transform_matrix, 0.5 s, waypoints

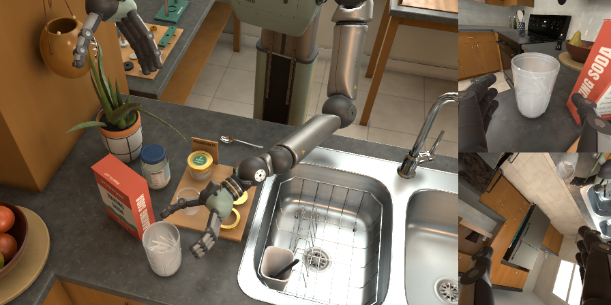R 789 -31 541, 63 47 -62, -78 45 -44, 126, tips 0 -75 145, 23 74 147, 0 74 147, -23 74 147. L 825 93 100, 88 -40 -25, -41 -91 0, 116, tips 0 68 145, 23 -66 147, 0 -66 147, -23 -66 147. Base. Camera 1320 467 1062, -60 -30 -74, -45 89 0
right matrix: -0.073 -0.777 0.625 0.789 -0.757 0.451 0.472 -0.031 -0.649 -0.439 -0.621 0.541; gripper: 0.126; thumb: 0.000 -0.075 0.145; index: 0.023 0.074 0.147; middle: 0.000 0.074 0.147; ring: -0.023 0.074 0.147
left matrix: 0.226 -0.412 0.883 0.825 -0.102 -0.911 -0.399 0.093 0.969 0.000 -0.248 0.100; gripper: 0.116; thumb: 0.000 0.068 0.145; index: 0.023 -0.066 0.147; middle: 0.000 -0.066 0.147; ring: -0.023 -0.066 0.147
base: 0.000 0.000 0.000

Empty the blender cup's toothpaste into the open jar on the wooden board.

right matrix: -0.073 -0.777 0.625 0.789 -0.758 0.451 0.472 -0.031 -0.649 -0.439 -0.622 0.541
left matrix: 0.227 -0.410 0.883 0.865 -0.102 -0.912 -0.397 0.080 0.969 0.000 -0.248 0.086; gripper: 0.084; thumb: 0.000 0.054 0.146; index: 0.023 -0.045 0.147; middle: 0.000 -0.045 0.147; ring: -0.023 -0.045 0.147
